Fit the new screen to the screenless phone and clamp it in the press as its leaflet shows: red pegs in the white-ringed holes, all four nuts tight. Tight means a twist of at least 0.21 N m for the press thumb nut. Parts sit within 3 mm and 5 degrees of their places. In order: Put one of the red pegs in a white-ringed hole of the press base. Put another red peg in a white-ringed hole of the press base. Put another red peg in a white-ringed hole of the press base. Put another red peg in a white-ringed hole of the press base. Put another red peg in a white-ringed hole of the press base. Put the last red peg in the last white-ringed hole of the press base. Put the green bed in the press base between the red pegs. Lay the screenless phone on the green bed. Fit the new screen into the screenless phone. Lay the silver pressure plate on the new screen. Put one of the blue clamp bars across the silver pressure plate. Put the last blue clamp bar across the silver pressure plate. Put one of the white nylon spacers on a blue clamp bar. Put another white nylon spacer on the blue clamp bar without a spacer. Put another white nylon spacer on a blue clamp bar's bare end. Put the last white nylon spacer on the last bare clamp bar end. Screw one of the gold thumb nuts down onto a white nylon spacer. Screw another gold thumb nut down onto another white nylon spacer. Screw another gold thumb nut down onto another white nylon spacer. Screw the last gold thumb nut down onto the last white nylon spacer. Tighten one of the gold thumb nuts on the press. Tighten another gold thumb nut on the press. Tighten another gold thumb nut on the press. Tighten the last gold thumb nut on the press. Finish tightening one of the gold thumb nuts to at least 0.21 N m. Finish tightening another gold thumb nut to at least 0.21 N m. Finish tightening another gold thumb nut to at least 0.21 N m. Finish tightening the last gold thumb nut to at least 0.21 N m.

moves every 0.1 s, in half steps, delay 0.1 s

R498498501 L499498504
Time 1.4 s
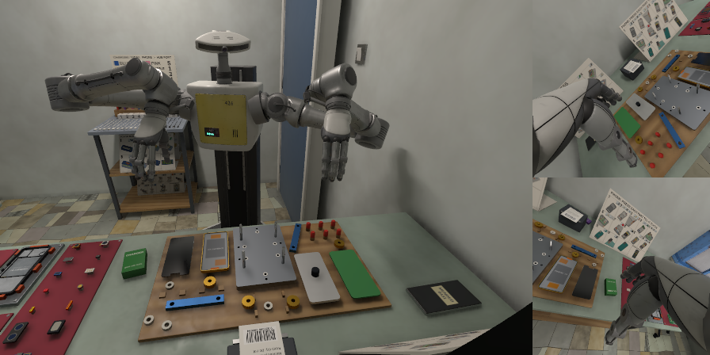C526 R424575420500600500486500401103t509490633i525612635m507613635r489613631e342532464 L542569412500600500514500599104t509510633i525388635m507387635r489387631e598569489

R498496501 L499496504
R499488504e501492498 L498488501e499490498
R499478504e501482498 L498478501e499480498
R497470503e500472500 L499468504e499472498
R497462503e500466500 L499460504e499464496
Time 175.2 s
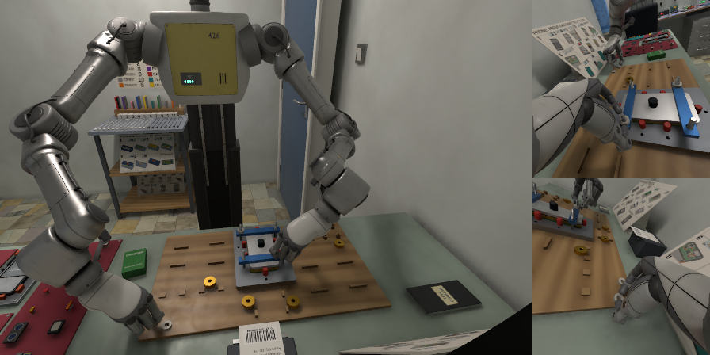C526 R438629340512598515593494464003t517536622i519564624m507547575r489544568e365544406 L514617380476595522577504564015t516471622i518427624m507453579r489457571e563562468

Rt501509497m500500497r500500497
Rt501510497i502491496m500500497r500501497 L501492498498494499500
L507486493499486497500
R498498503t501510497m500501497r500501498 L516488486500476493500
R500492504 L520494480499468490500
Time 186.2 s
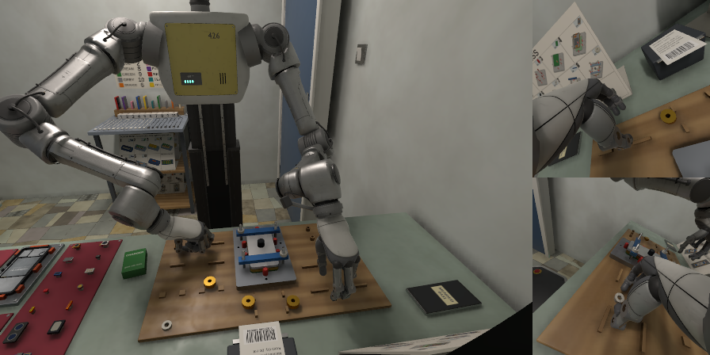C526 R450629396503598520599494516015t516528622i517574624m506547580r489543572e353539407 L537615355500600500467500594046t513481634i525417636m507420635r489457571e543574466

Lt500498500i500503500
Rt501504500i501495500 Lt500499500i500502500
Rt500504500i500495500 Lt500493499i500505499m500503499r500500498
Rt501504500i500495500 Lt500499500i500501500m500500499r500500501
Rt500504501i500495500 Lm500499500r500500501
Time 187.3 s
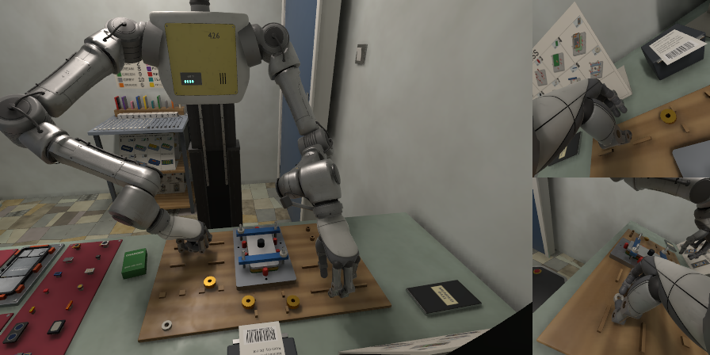C526 R450629396503598520599494516003t517536622i519564623m507547579r489543570e353539407 L537615355500600500467500594035t514475634i525425636m507424635r489456571e543574466

Rm500500497r500500497
Rr500501497
Rm500501498
hold
R499498502
R499494502
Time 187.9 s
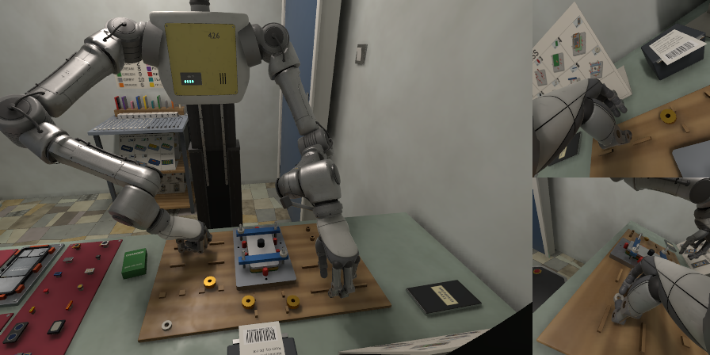C526 R450629396503598520599494516004t517536622i519564623m507547574r489544565e353539407 L537615355500600500467500594035t514475634i525425636m507424635r489456571e543574466

R501476503m500500499
R501456503m500500498r500501498
R503434502t500504499i500495499e489460484
R511420505
R538430510500510500500t501505498
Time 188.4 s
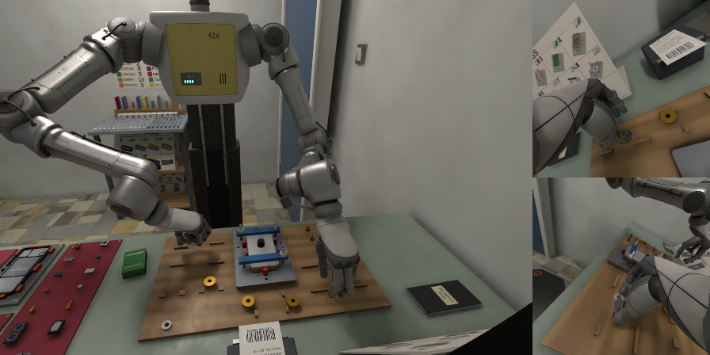C526 R450621396503598520599494516003t517536622i519564624m507548572r489545564e351534406 L537615355500600500467500594035t514475634i525425636m507424635r489456571e543574466

R569450515500520500500t501506498i501494497m500500499r500500499
R593470521500524500500t501507498i501493497m500501498r500501498
R602484522500526500500t501507498i502492496m500501497
R605492525500528500500t501508498r500501498
R604492523500528500500t501509497i502491495
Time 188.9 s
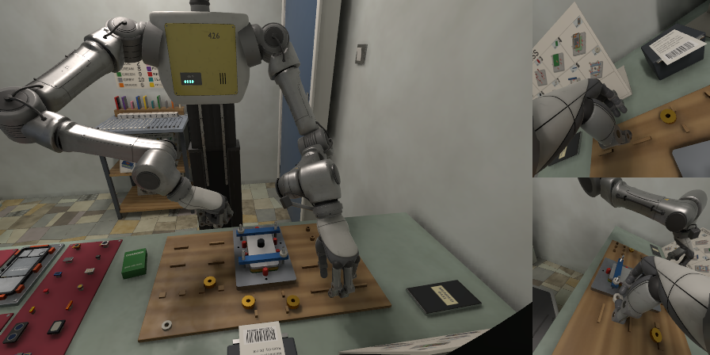C526 R469609399505598519600495499003t517537622i519564625m507548570r489546562e358536403 L537615355500600500467500594035t514475634i525425636m507424635r489456571e543574466

R604492523498528499500t501509497m500500499
R604492523498528499500t501510497i501490496
R603492525498528499500t501510497
R599494523498526499500
R572504517498520499500
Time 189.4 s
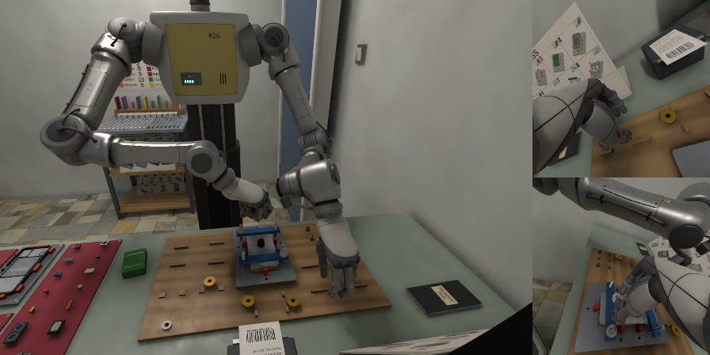C526 R497607405509598518597495474003t517537623i518564625m507548568r489547561e380553409 L537615355500600500467500594035t514475634i525425636m507424635r489456571e543574466

R538514510498512499500
R516516505
R505508503t501507497i502491495
R501502503t500505498i501494497
R498500503498502499500t500504498i501495497m500500501r500500501
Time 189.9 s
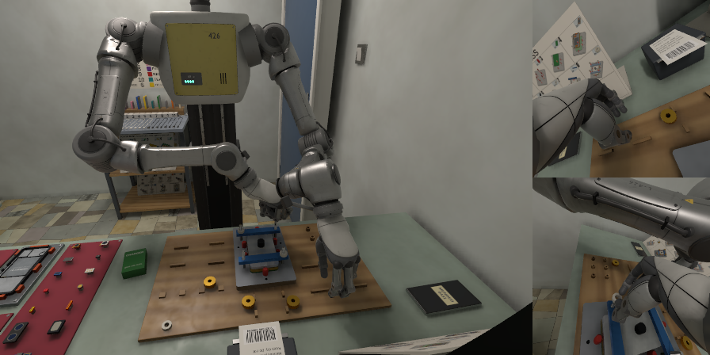C526 R508609407511598517594495465002t517537623i518564625m507548568r489547561e390560414 L537615355500600500467500594035t514475634i525425636m507424635r489456571e543574466

Rm500500502r500499501
Rr500499502
Rm500499502
hold
hold
hold
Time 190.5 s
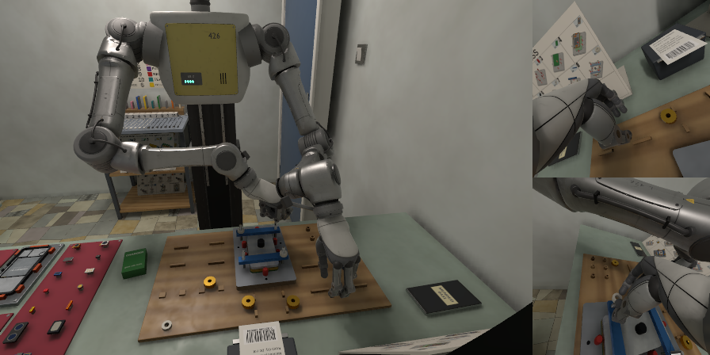C526 R508610407512598516593495464002t517537622i519564624m507547570r489546563e390560415 L537615355500600500467500594035t514475634i525425636m507424635r489456571e543574466

hold
hold
L496496502
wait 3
R497498498503500499500
R495498497504498500500
R495498497
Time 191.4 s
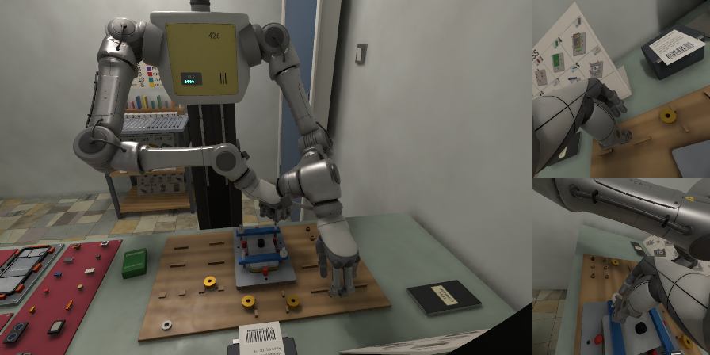C526 R508610407512598518593495464002t517537622i519564624m507547570r489546563e390560415 L537615355500600500467500594035t514475634i525425636m507424635r489456571e543574466

R497500501501500498500
R499502502
R499504502500500500500
R499504502
R497506501
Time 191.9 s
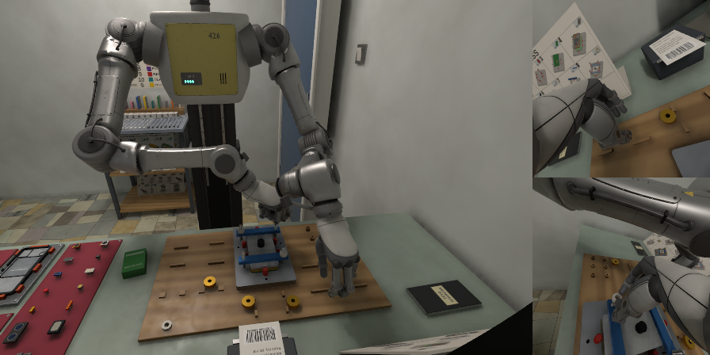C526 R508610407512597519594495465002t517537622i519564624m507547570r489546563e390560414 L537615355500600500467500594035t514475634i525425636m507424635r489456571e543574466

R496506502
hold
R499500502
hold
hold
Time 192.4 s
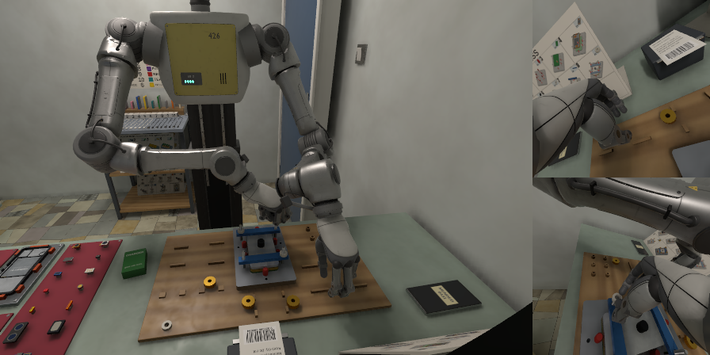C526 R508612407512598519594495465002t517537622i519564624m507547570r489546563e390560415 L537615355500600500467500594035t514475634i525425636m507424635r489456571e543574466

hold
R496506502
R496516502
R499520502
R499518502
R497512501
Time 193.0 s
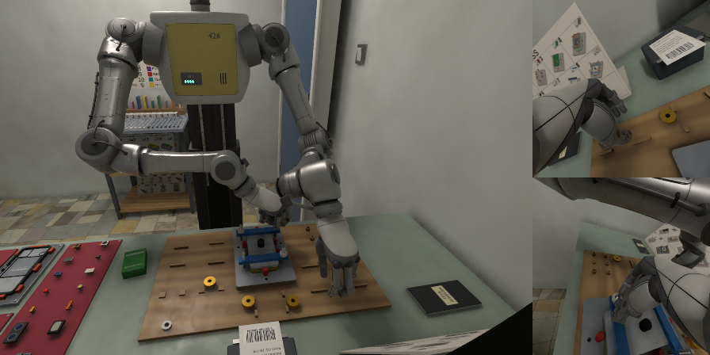C526 R508615407512597519594495465002t517537622i519564624m507547571r489546563e390561416 L537615355500600500467500594035t514475634i525425636m507424635r489456571e543574466

R496506502t500503499i501496499
R498502503t500501500i500499500
Rt500499500i500501500
hold
Rt500498500i500502500
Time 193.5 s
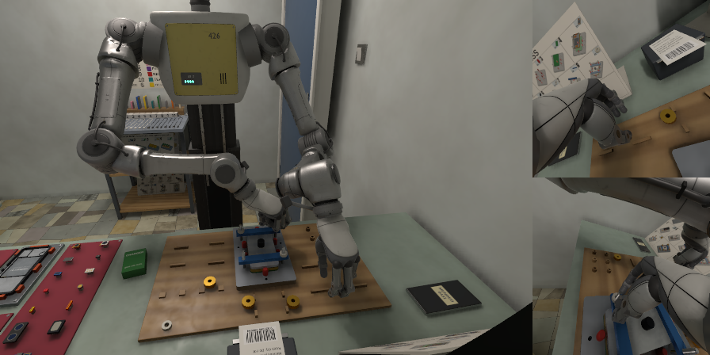C526 R507617407512598519594495465003t517537622i519564624m507547571r489546563e390562417 L537615355500600500467500594035t514475634i525425636m507424635r489456571e543574466

Rt499496500i499505500m500500504r500499503
Rt499493500i499507499m500500506r500499505
Ri499506499m500500507r500499506
Rm500500502r500499505
Rm500500502
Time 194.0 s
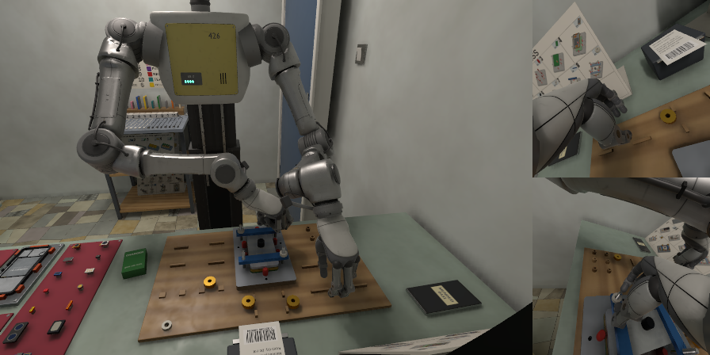C526 R507617407512598519594495465013t516530622i518572623m507547577r489544568e390562417 L537615355500600500467500594035t514475634i525425636m507424635r489456571e543574466

R499494502m500500502r500499502
R499478502
R497458501t500499500i500501500m500500502r500500501
R490438494
R481432481
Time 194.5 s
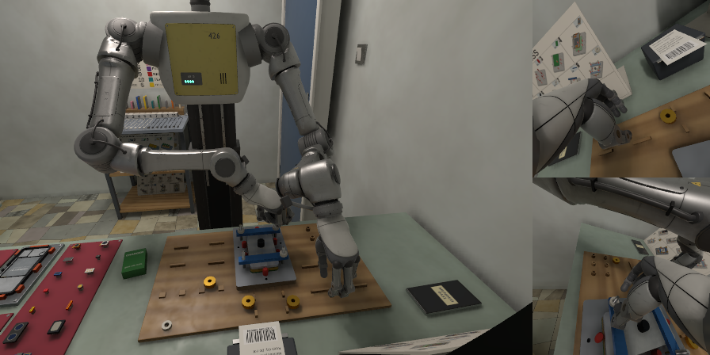C526 R507611407512598519593495465015t516529622i518573624m507547579r489543571e390561416 L537615355500600500467500594035t514475634i525425636m507424635r489456571e543574466

R462458459500502500500e467462467
R444492438
R433512426500502500500
R431518423500504500500
R432520424 L499498502
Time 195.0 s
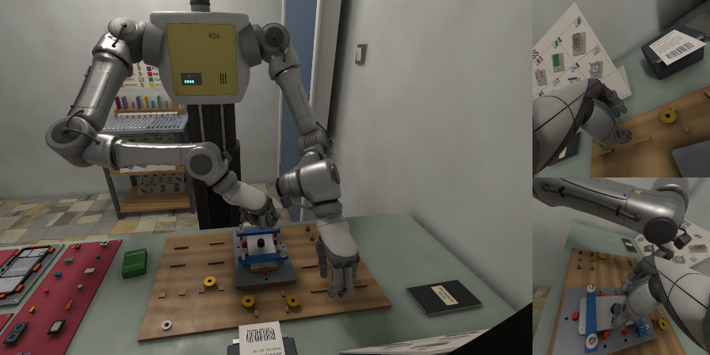C526 R495606392512598518593495463016t516528622i518573624m507547580r489543571e380553409 L537615355500600500467500594035t514475634i525425636m507424635r489456571e543574466

R434520425497504501500
R434520425
R433520426500504500500
R431518425
R432518424498504499500
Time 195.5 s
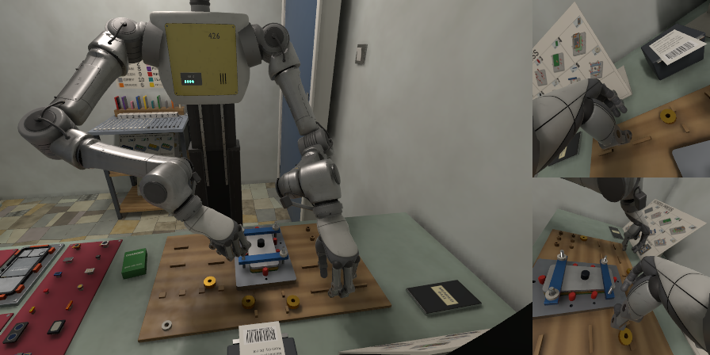C526 R478612371513598517592495460016t516528622i518573624m507547580r489543571e369546406 L537615355500600500467500594035t514475634i525425636m507424635r489456571e543574466

R434518425
R436518426497504501500
R434518425
R433518426499502502500
R435518428499504502500
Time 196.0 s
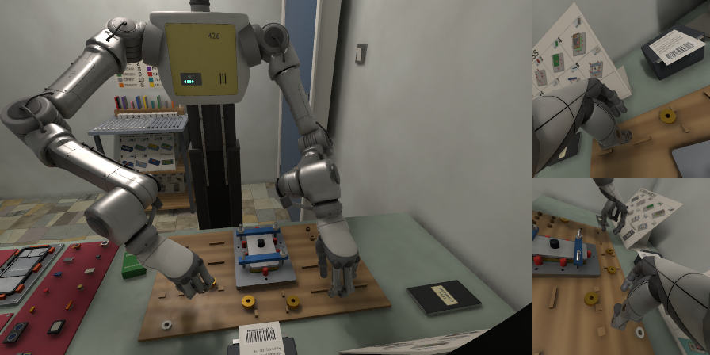C526 R460617351514598516591494458016t516528622i518573624m507547580r489543571e365539403 L537615355500600500467500594035t514475634i525425636m507424635r489456571e543574466

R440518434
R458522454
R477522476
R491516492497502501500
R496506500
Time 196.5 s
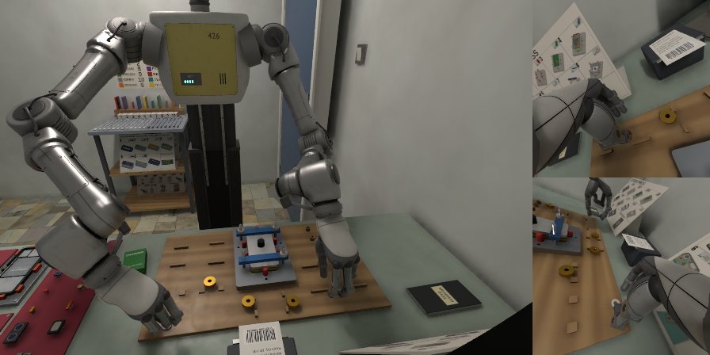C526 R449623337514598515590494457016t516528622i518573624m507547580r489543571e369540402 L537615355500600500467500594035t514475634i525425636m507424635r489456571e543574466

hold
hold
hold
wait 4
R502496504
hold
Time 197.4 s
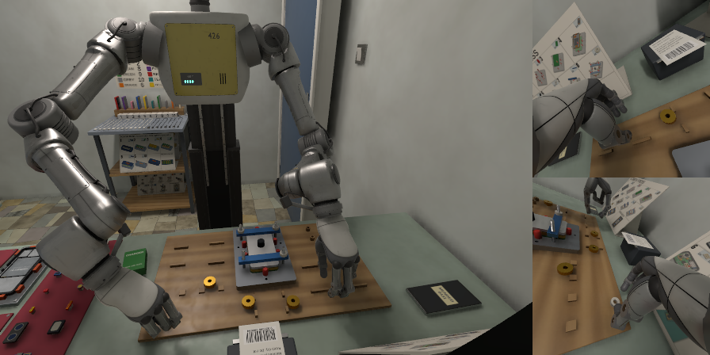C526 R449624337514598514590494456016t516528622i518573624m507547580r489543571e369541402 L537615355500600500467500594035t514475634i525425636m507424635r489456571e543574466

hold
hold
R501506503
R501514503
R500520504
R500520504
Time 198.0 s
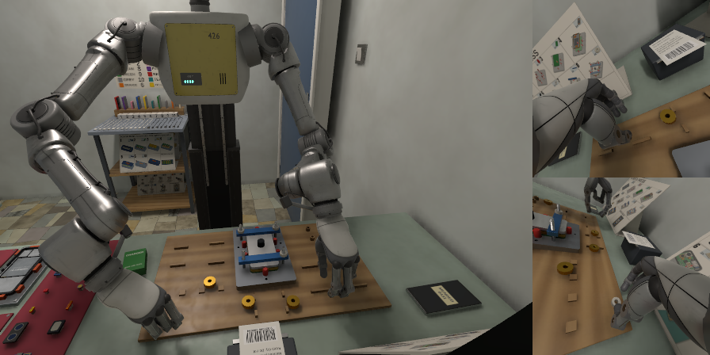C526 R449626337514598514590494456016t516528622i518573624m507547580r489543571e370541403 L537615355500600500467500594035t514475634i525425636m507424635r489456571e543574466

R500514504
R499508502
hold
hold
hold
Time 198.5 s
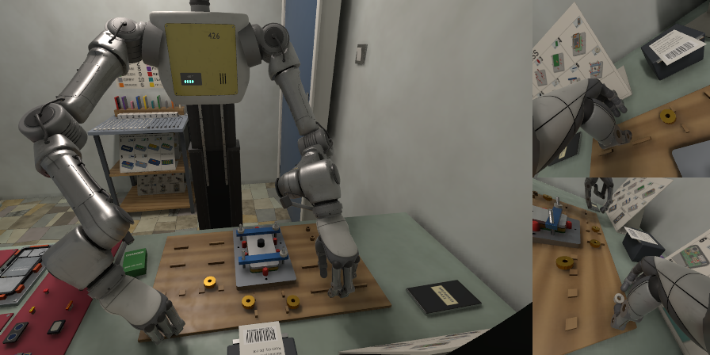C526 R449629337514598514590494456016t516528622i518573624m507547580r489543571e373544404 L537615355500600500467500594035t514475634i525425636m507424635r489456571e543574466

Rt500504500i500497500
Rt501505500i501495500
Rt501505500
Rt501505500i501495500
Rt501505500i500495500
Rt501505500i500495500
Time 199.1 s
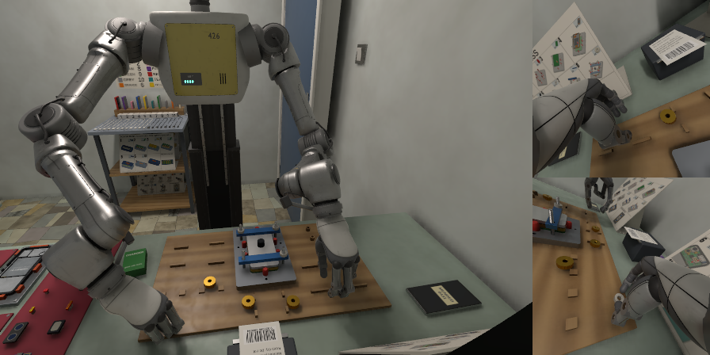C526 R449629337514598514590494456008t517534622i519568624m507547580r489543571e373544404 L537615355500600500467500594035t514475634i525425636m507424635r489456571e543574466

Rt501505500i500495500
Rt500502499i500498499
Rt500505498i501495497m500500498r500500498
Rt500504498m500500497r500500497
R500498504t500506498i501495498m500500496r500500497
R500496504i501494498m500500497r500500497
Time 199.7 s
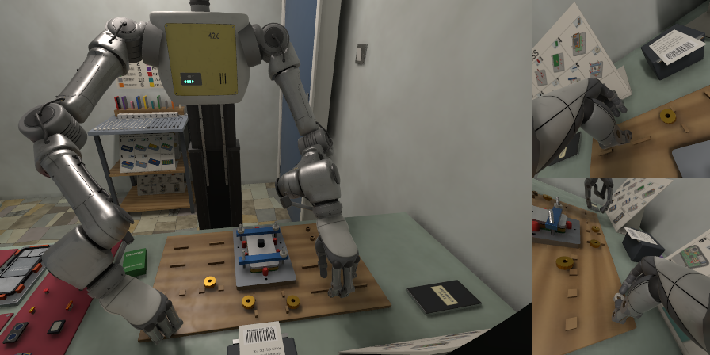C526 R449629337514598514590494456003t517537622i519565623m507547578r489544570e373544403 L537615355500600500467500594035t514475634i525425636m507424635r489456571e543574466

R504490509500498500500t501507498i501493498m500500497r500500497e506492494
R516484520t500508498i501492497m500500497r500500497e499488494
R532474535500498500500t500508497m500500497r500500497
R548468552500496500500t501509497i502491496m500500497r500501497
R557462563500496500500t501510497i502490496m500500497r500501497
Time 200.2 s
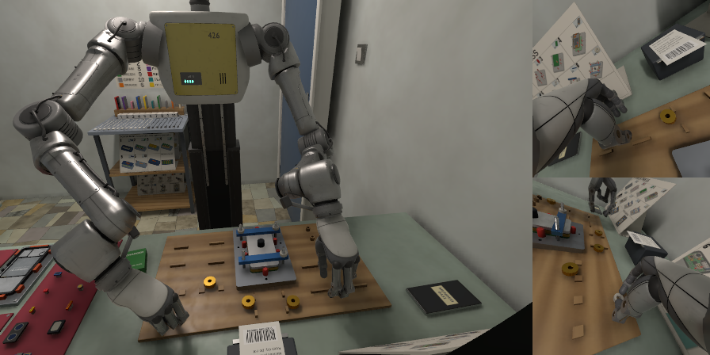C526 R453627341513598515590494457002t517537622i518565624m507547573r489544565e370541403 L537615355500600500467500594035t514475634i525425636m507424635r489456571e543574466

R561460568500496500500t501510497m500500497
R563460569501496498500t500509497m500501497r500501498
R563462569501494498500t501509497
R563462569
R563460569500496500500t501509497m500501499r500501499
